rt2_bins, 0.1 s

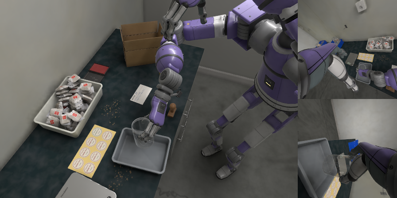R 613 -54 172, 65 -11 -76, 33 93 15, 71, tips 15 8 125, 21 94 127, 4 93 125, -13 91 122. L 479 -73 587, 0 0 -100, -100 0 0, 96, tips 15 12 123, 21 -106 124, 4 -106 125, -13 -107 122. Camera 767 318 901, -26 -55 -80, -90 43 -1

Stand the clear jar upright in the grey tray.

0 132 132 120 119 126 136 106 128 128 128 128 128 128 128 128 128 128 128 128 128 128 128 128 128 128 0 128 128 128 128 128 128 128 128 128 128 128 128
